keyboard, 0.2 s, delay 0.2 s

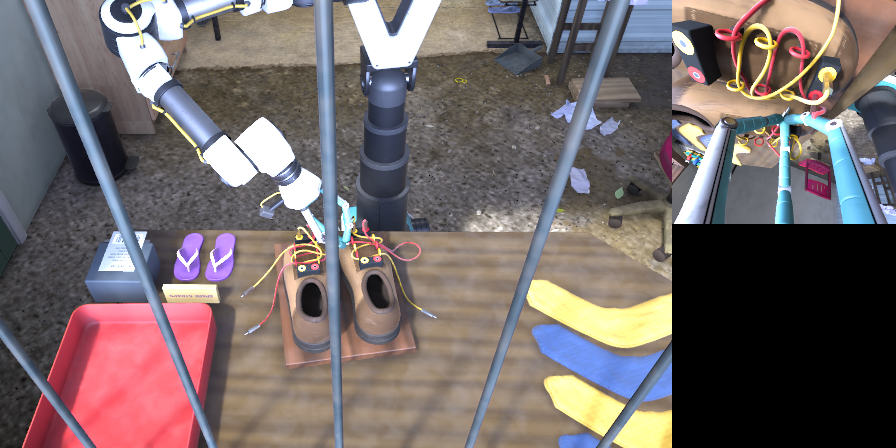R -4 940 852, 49 87 -6, 12 0 99, 1, tips 0 -8 199, 5 4 199, -4 4 199. Base. Camera 1835, -1 72 69, 100 2 0

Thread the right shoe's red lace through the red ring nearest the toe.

> d1 r3 w1 i1 j7 x1
